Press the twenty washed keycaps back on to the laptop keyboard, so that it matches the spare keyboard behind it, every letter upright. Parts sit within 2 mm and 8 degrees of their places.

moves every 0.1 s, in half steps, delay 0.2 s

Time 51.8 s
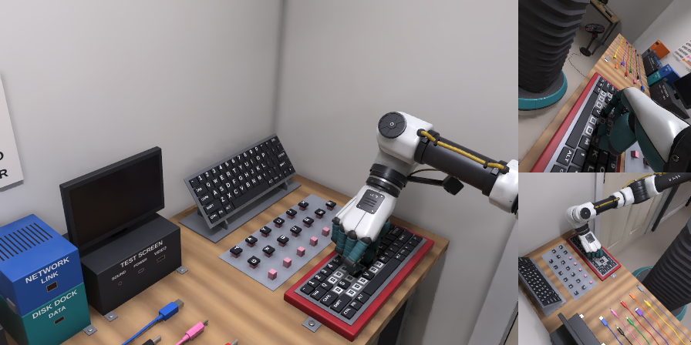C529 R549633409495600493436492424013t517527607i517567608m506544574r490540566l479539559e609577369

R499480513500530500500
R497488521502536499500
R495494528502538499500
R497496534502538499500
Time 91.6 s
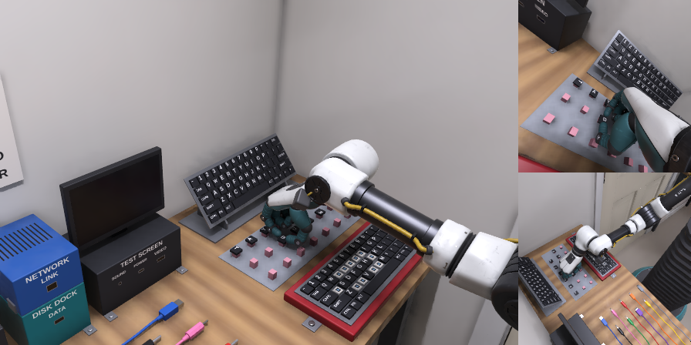C529 R517636430500600500424500565005t518532606i518559608m507544573r490540565l479539559e587591353

Rm500500497r500500497l501501498
Ri500496498m500500497l500501498
hold
R499492498m500500498r500501498l500501498
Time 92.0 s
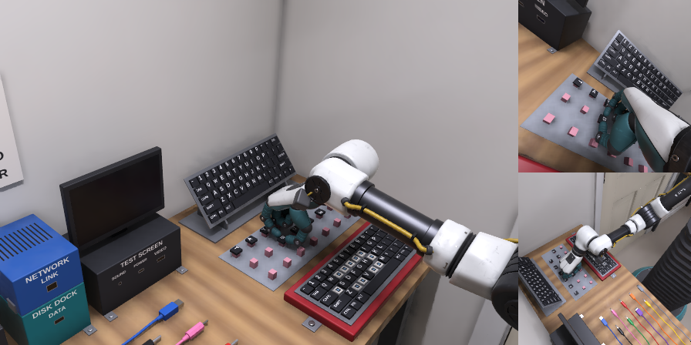C529 R517636430500600500424500565004t518532607i519559608m507544569r490540562l479540556e587591353

R499486498
R501478496502492499500
R507474494500482500500
R514472490500472500500
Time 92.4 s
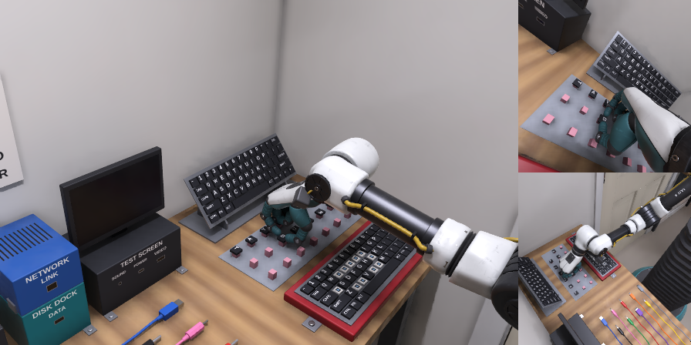C529 R517635430500600500424500565004t518532607i518559608m507544567r490541560l479541554e587591354

R522472488500464500500
R528478482500462500500
R534484479501460502500
R537490476498460501500
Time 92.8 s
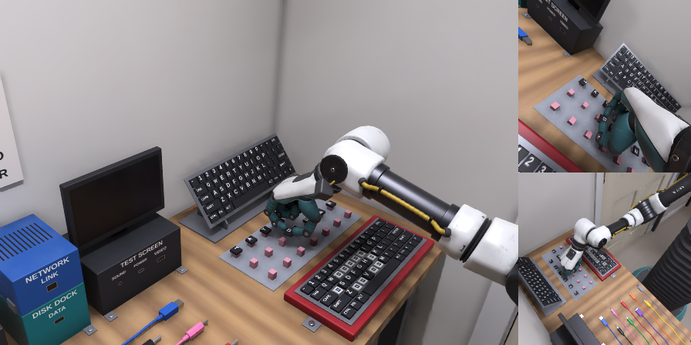C529 R520630428501600500412500547004t518532607i518559608m507544566r490541559l479541553e592589357

R537492476498460501500
R536496474498460501500
R538498473500460500500
R539498475500460500500
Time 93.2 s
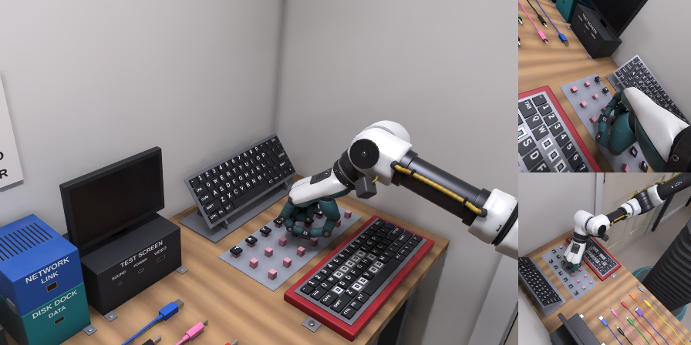C529 R527629424500600500402500521004t518532607i518559608m507544566r490541559l479541553e603585361

R537496478500460500500
R537496478498462501500
R537496478498462501500
R537498476498460501500
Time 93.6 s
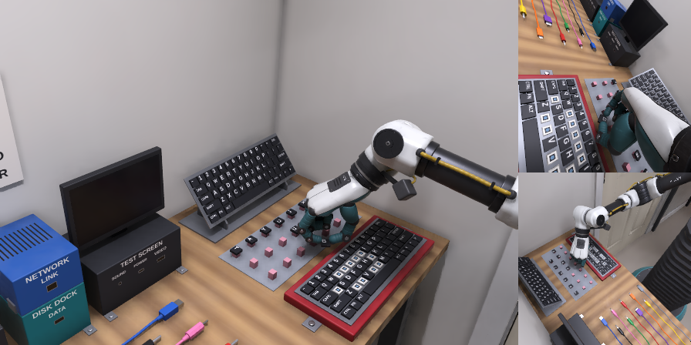C529 R534629420500600501400500496004t518532607i518559608m507544566r490541559l479541553e612581364

R537498476500460500500
R537498476500460500500
R537498476500460500500
R535500476499462498500
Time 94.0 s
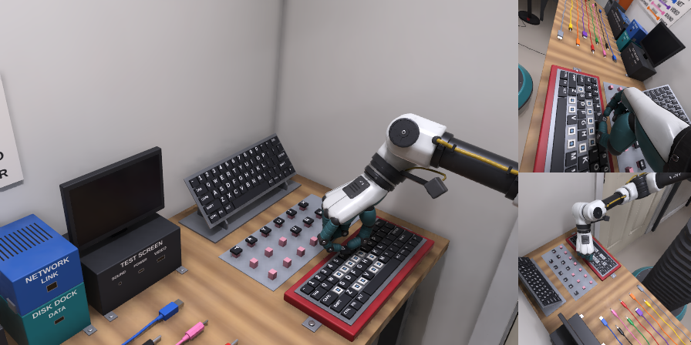C529 R543629415500600500406500466004t518532607i518559608m507544566r490541559l479541553e618576367

R536502478499462498500
R532504479498460499500
R526506483498460501500
R517508487500466500500
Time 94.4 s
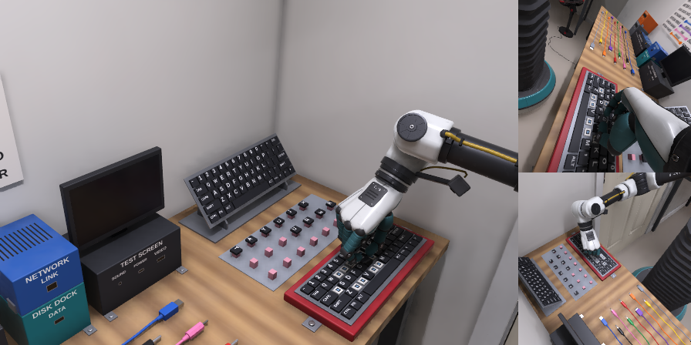C529 R550630410500600500419500441004t518532607i518559608m507544566r490541559l479541553e620573368

R512508491500474500500
R507506494500484500500
R503506497
R499504498499498498500
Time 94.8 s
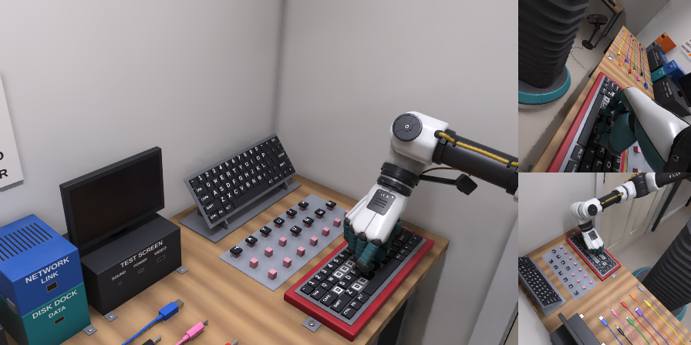C529 R553632408499600500434500425004t518532607i518559608m507544566r490541559l479541553e618574368

hold
hold
hold
Rt499501499i500498499
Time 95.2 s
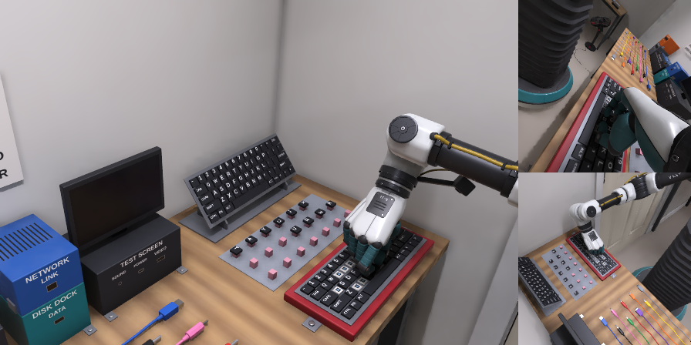C529 R554633408500600500436500423004t518532607i518559608m507544566r490541559l479541553e616575368

R501496498t500501500i500499500
Rt500498500i500502500
Rt500495500i499505500
Rt500493501i499508499m500500502r500500502l500499501
Rt500497500m500500505l500499502
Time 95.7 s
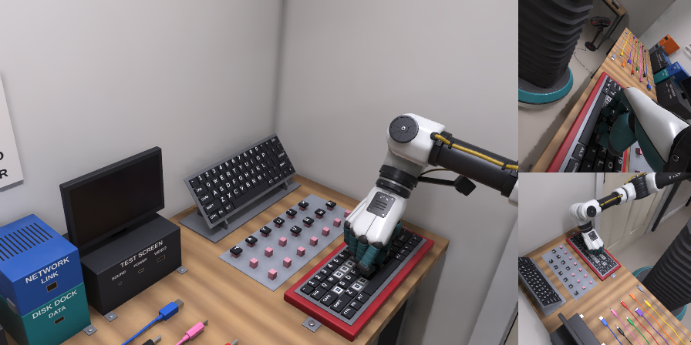C529 R554633408500600500436500424006t518531607i518560608m507544566r490541559l479541553e616575368

Ri500503500m500500506
Rm499500505r500500502l500500502
R499494498499500502500l500500502
R497488497497500503500r500500502
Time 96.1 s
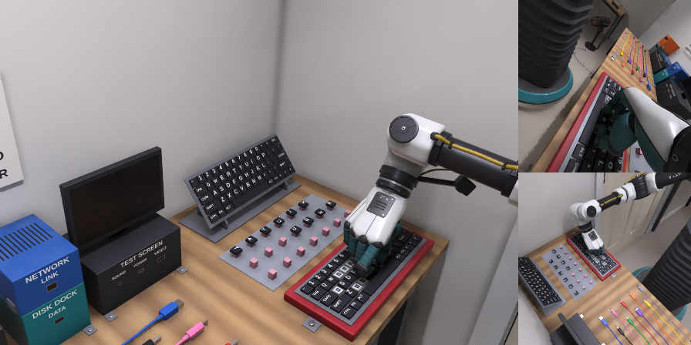C529 R554633408500600500436500424013t518527607i517567608m507544572r491541561l479540555e616575368

R493486488493500506500m500500501r499500502l500500502
R486490477490500509500
R485498473492500508500r500500502l500500502
R491506482
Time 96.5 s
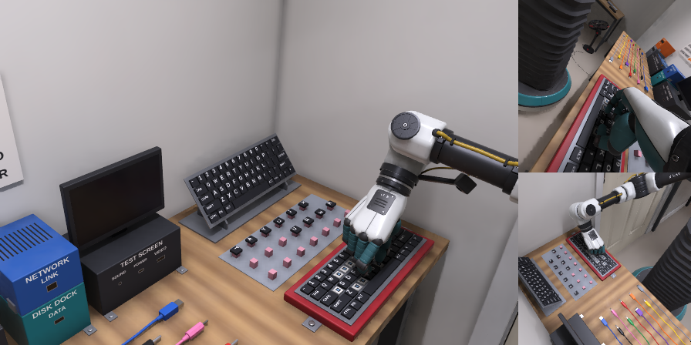C529 R553631407497600496436495424013t518527607i518567608m506544574r490541564l478540558e616575368

R497508490
R499508498l501499501
R500504500
R499502498
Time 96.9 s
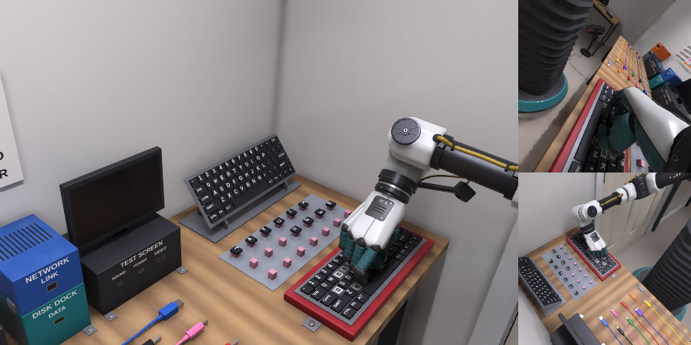C529 R551633404494600494436491424013t518527607i518567608m506544574r490541565l478540559e617576367

Rt499499500
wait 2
R499490498
R498482499498502501500t499499501
R496474501500512500500
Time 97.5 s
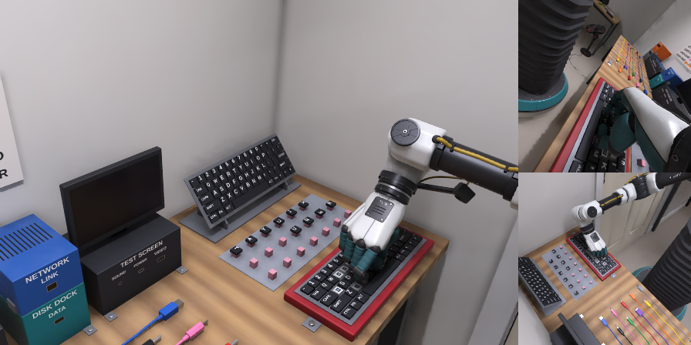C529 R551633404494600494436492424013t518527606i518567608m506544574r490541566l479539560e616576367

R493474506500522500500
R489480511501532498500
R484488519501536498500t501500500
R478492527502538499500
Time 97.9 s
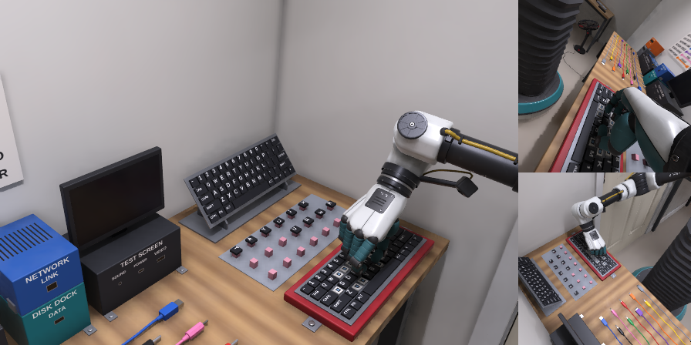C529 R550629405494600494428492431014t517527606i518567608m506544574r490541566l479539560e620573368

R475494531502538499500
R473498530501538498500
R470498529501538498500
R470496529502538499500
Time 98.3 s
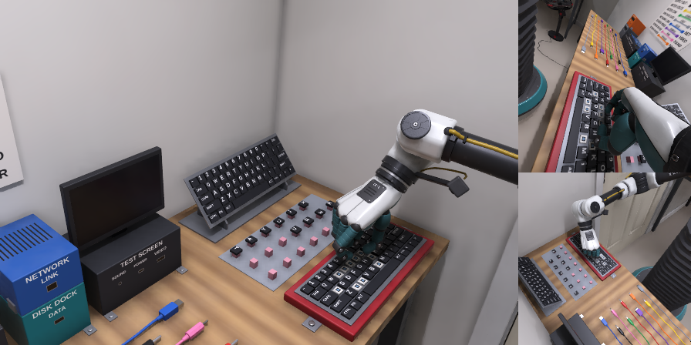C529 R546628411494600497412493452014t518527606i518567608m506544574r490541566l479539560e622572369

R473494530502538499500
R473496530501538498500
R473496532501540498500
R473496530501538498500
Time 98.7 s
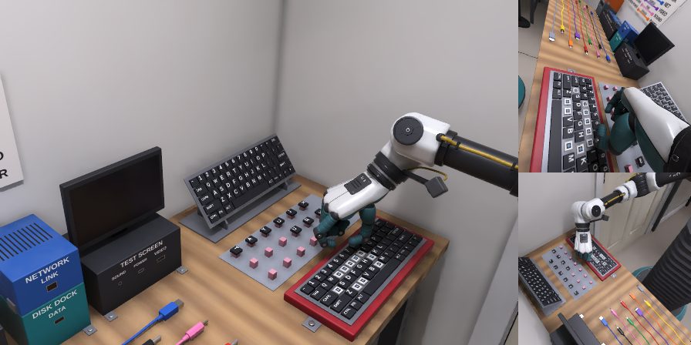C529 R540628418495600498403495477014t518527606i518567608m506544574r490541566l479539560e619574368

R473494532501538498500
R473496530501538498500
R473496530501538498500
R473496530501538498500
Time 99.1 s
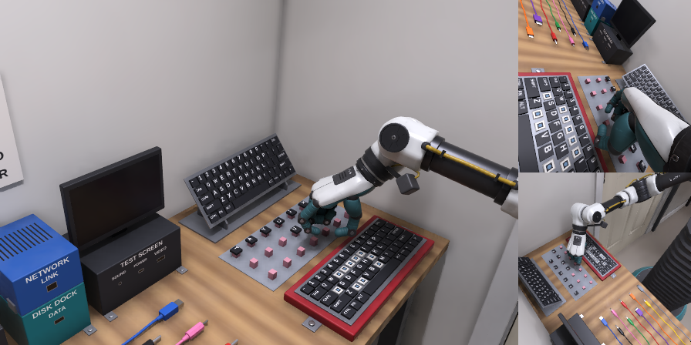C529 R535628425497600499400497505014t518527606i518567608m506544574r490541566l479539560e614578366

R471498531501538498500
R471500531501538498500
R473504530501540498500
R478508527501540498500
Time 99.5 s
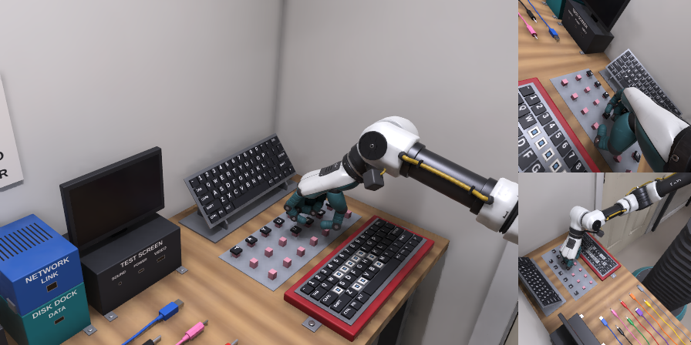C529 R529628431498600500405498531014t518527606i518567608m506544574r490541566l479539560e606582364

R480514520499538498500
R485516514499534498500
R490518509501530498500
R495518503502518499500
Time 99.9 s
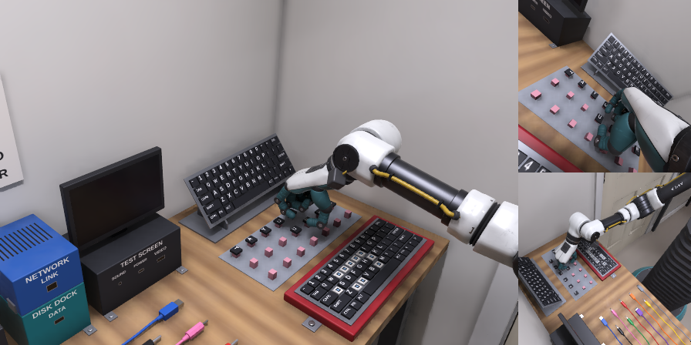C529 R525631437499600499417500555014t518527606i518567608m506544574r490541566l479539560e595586361

R498516499502508499500
R501512498
R499506498
R499500498500500500500
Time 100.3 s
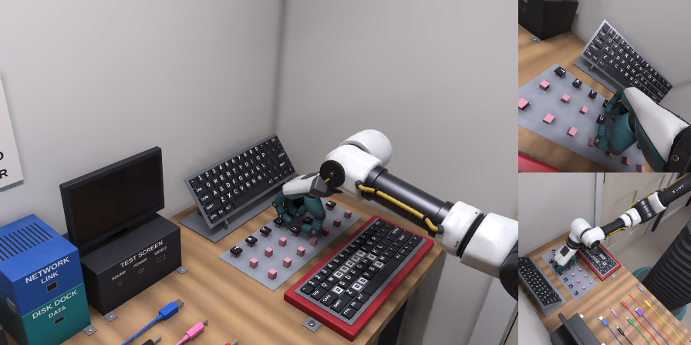C529 R524635438500600500424500565014t518527606i518567608m506544574r490541566l479539560e591587359

hold
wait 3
R503494497
hold
hold
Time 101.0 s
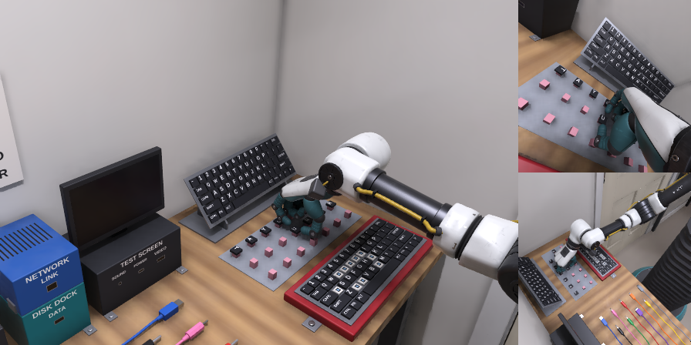C529 R524636438500600500424500565014t518527606i518567608m506544574r490541566l479539560e590588359

hold
R499500498t500505500i500495500
hold
R499500498i501495500
Rt500502500i501495500
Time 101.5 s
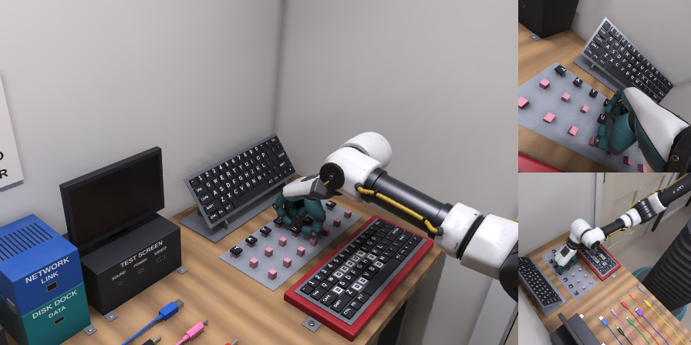C529 R524636438500600500424500565012t518528606i518566608m506544574r490541566l479539560e590588359

R499496498i501495500
Rt500502500i500495500
Rt500499499i500499499
R501494498t500501498i500498498m500500498r500500498l500500498
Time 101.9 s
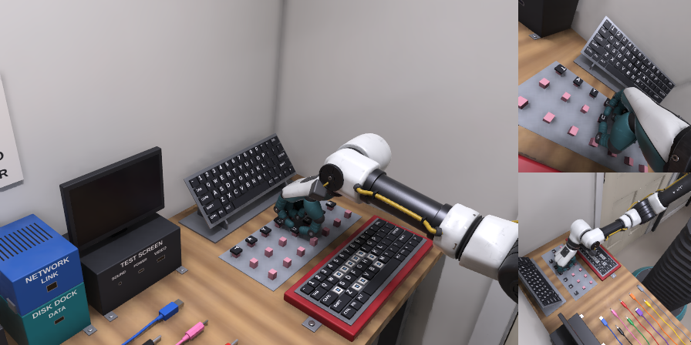C529 R524636438500600500424500565005t518532607i519560608m506544574r490541566l479539560e590588359

R501490498m500500497r500500497l500500497
R501482498t500504499i500497499m500500497
R508478492t500503499m500500497r500500497l501500497
R519474485m500500497r500500497
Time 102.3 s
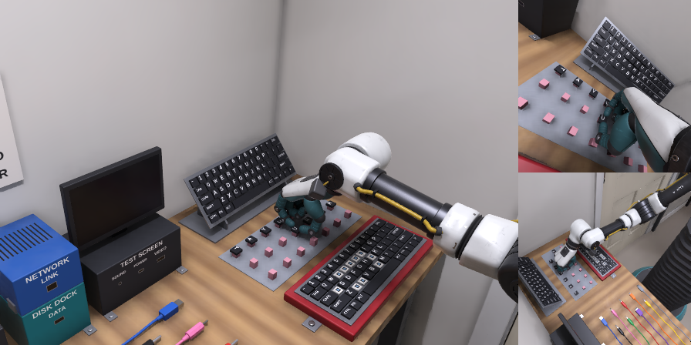C529 R524636438500600500424500565005t518531606i518559608m506544572r490541564l479539558e590588359

R533474475i501496498m500500497l500501498
R547476467m500500497r499501498
R561480459
R572484452l500501499
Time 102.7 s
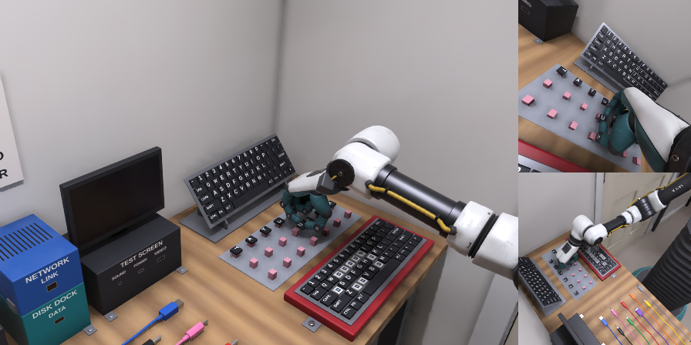C529 R527631436500600500424500565004t518532606i518560608m506544568r491540561l479539555e597588359

R573492449
R570500450
R557506458
R545510465
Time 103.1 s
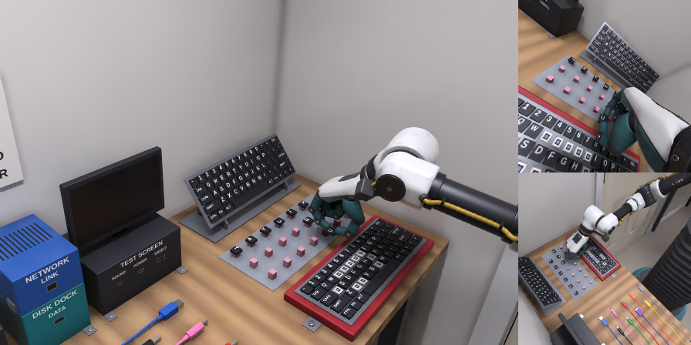C529 R541629427500600501424500565004t518532606i518560608m506544567r490541559l478541554e619584357

R527512476
R515510486
R505508495
R501506498
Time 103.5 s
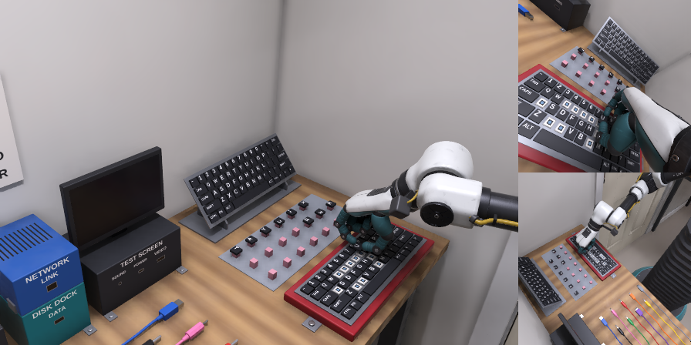C529 R551631420500600500424500565004t518532606i518560608m506544567r490541559l478541554e634576357

R499504498
hold
hold
hold
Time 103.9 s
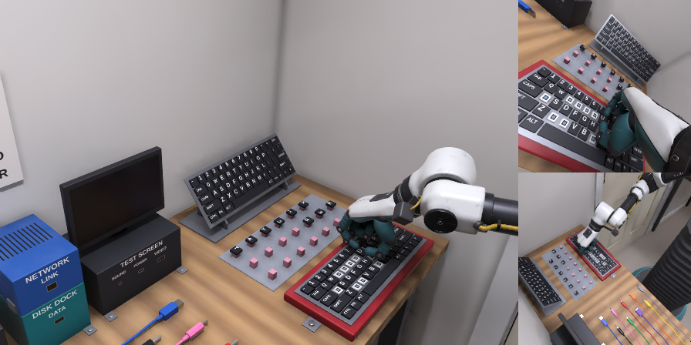C529 R552633419500600500424500565004t518532606i518560608m506544567r490541559l478541554e635577356

hold
hold
R496498501
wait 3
R501496498
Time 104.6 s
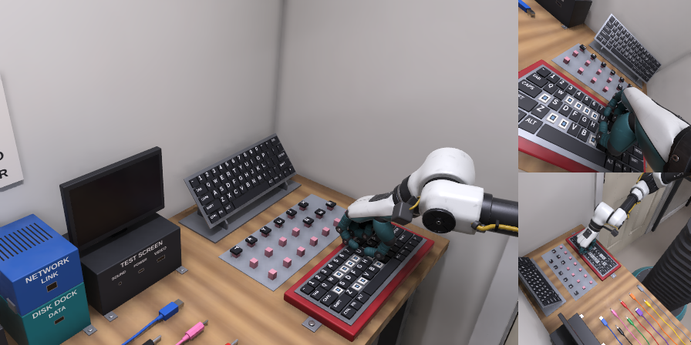C529 R551633420500600500424500565004t518533606i518560608m506544567r490541559l478541554e634577356

hold
R501496498
hold
hold
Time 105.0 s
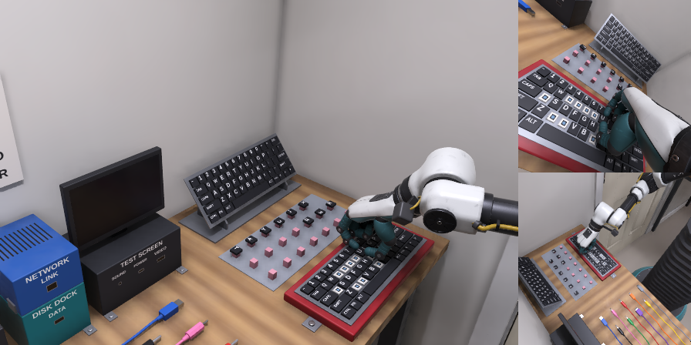C529 R552633419500600500424500565004t518533606i518560608m506544567r490541559l478541554e634577356

hold
Rt500501499i500498499
Rt499500500i500499500
Rt500498500i500502500
Rt500495500i500505500
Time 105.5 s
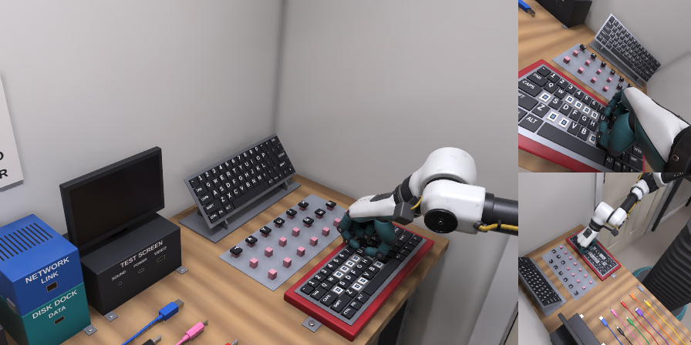C529 R552633419500600500424500565004t518532606i518560608m506544567r490541559l478541554e635577356

Rt500494500i499508500m500500502r500500502l500500501
Rt500497500i499505499m500500505l500500502
Rm500500506l500500503
Rm500500505r500500502l500500502
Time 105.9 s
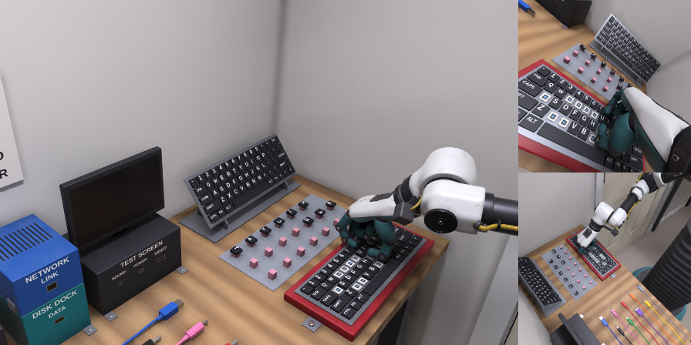C529 R552633419500600500424500565012t517527606i518566608m506544568r490541560l478541554e635577356

R498494501502500501500r500500502l500500502
R496488501503500505500r500500502
R489486505506500507500m500500501r500500502
R476490513508500508500r500500502
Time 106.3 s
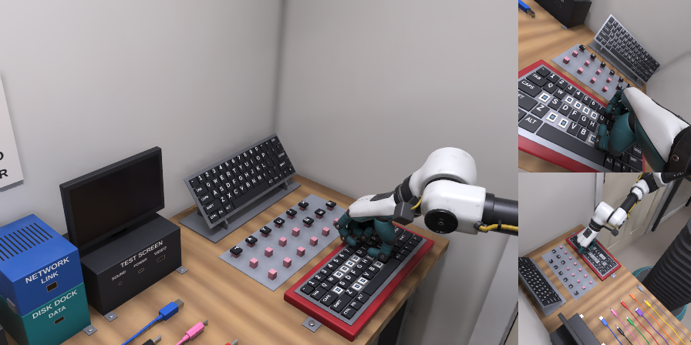C529 R552633420500600500424500565013t517527606i517567608m506543573r490541562l478541557e635576356

R475500515508500508500l501499501
R484506509r500499501
R494510502r500499501
R498506499l500499501
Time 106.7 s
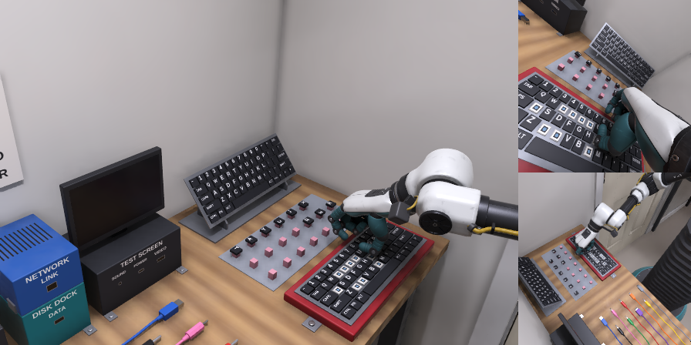C529 R548632422494600505424492564013t517527606i517567608m506543574r490541565l478540558e633579355

R499504498
hold
Rl501500500
hold
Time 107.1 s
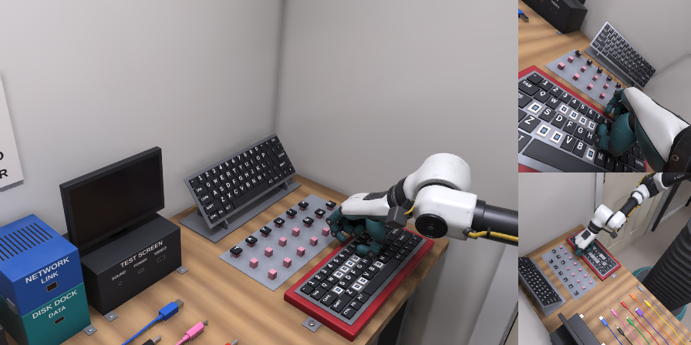C529 R547633422494600506424491564012t517528606i517567608m506543574r490540566l478539559e631580354

hold
R499492498
R498482499
R491474506
R484474517498500499500
R474482536497500497500
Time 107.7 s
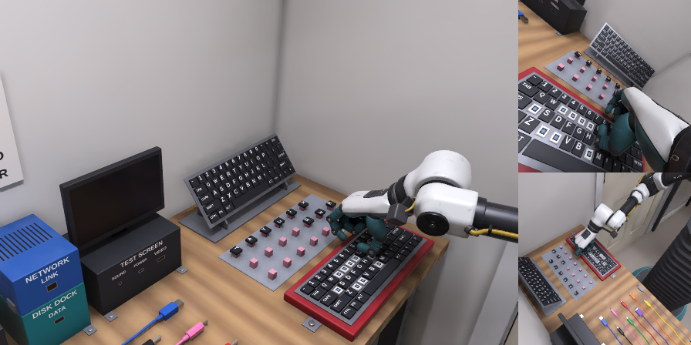C529 R547631423494600506424492564012t517528606i517567608m506543574r490540566l479539559e632580354

R466492551497500495500
R455498564497500495500
R446502570497500497500
R447506566497500497500
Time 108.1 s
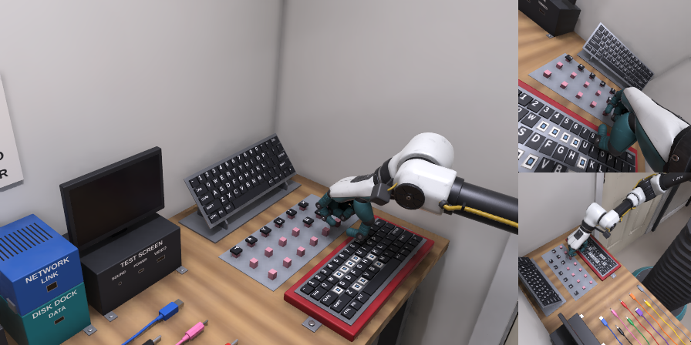C529 R542629431496600503424495565013t517527606i517567608m506543574r490540566l479539559e623582358

R454512554497500497500
R467516538499500496500
R480518524499500496500
R493516512
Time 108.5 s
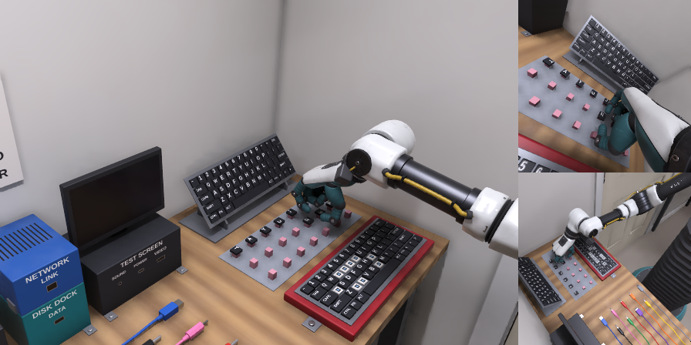C529 R533631443498600500424498565013t517527606i517567608m506543574r490540566l479539559e601584363

R499512504
R501508498502500499500
hold
R501498498
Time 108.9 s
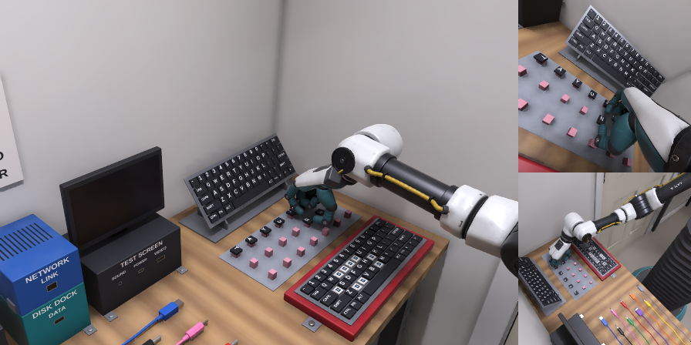C529 R530635446500600500424500564013t517527606i517567608m506543574r490540566l479539559e592583364

R499496498
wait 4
R501496498
R503496497
hold
hold
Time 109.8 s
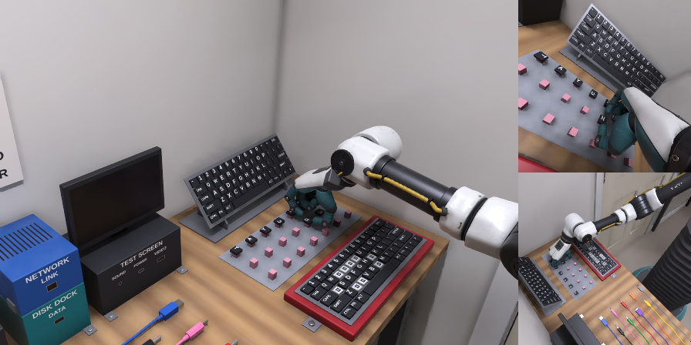C529 R530636446500600500423500564013t517527606i517567608m506543574r490540566l479539559e592584364

hold
Rt500505500i500495500
R499496496
R499498496
Rt500502500i500495500
hold
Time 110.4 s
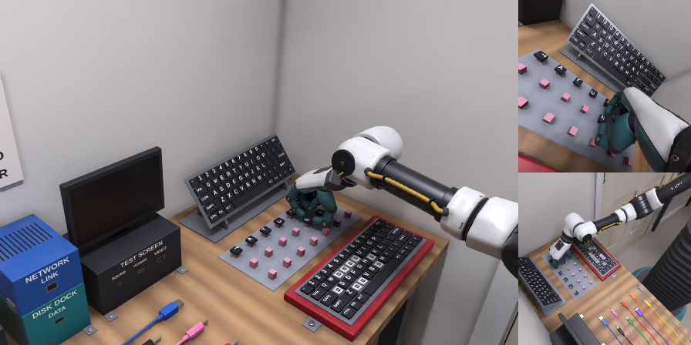C529 R531636446500600500423500564007t517531606i518563608m506543574r490540566l479539559e592584364

Rt500501500i501495500
Rt500499499i500499499
Rt501501498i501498498m500500498r500500498l500500498
Rm500500497r500500497
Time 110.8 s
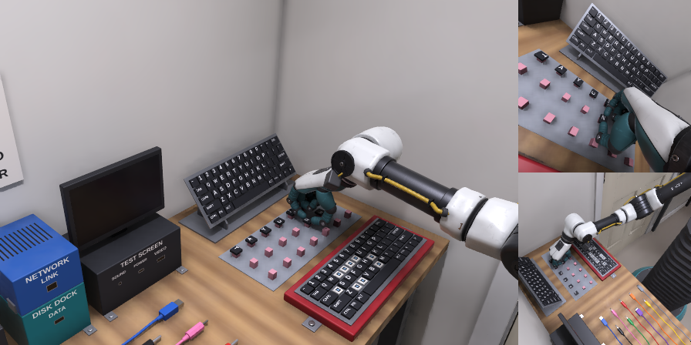C529 R530636446500600500423500564004t517532607i518560608m506543574r490540566l479539559e592584363

Rt500504499i500497499m500500497l501500497
Rt500503499m500500497r500500497
R501496496m500500497r500500497l501501498
Rm500500497l500501498
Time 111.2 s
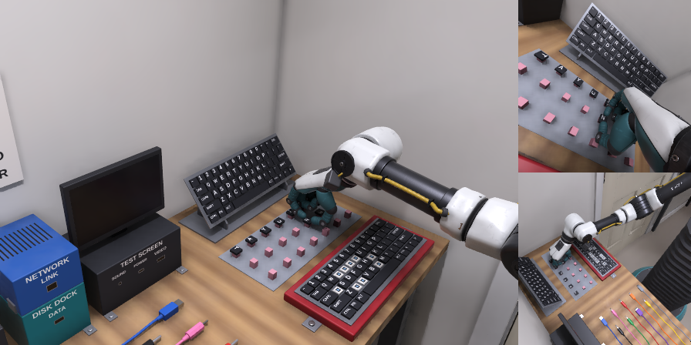C529 R530636446500600500423500564004t518532606i519560607m506543571r490540563l479539557e592584363

R501496498t500502499m500500497r500501498
R501492498
R501486498
R504478493
